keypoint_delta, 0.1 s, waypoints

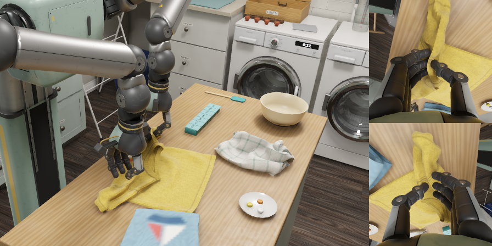R -114 634 836, -10 99 11, -75 -15 65, 6, tips 0 -13 145, 23 11 147, 0 11 146, -23 11 146. L -59 640 1044, -8 100 -2, 100 8 -3, 2, tips 0 9 143, 23 -9 145, 0 -11 146, -23 -8 146. Base. Camera 708, 3 50 87, 100 -6 0

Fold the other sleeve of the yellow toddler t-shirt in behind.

R500500499503500498497498504t500497500i500502500m500502500r500502500 L500500500495500500504500500t500497499i500500500m500502499r500499500 B500499500
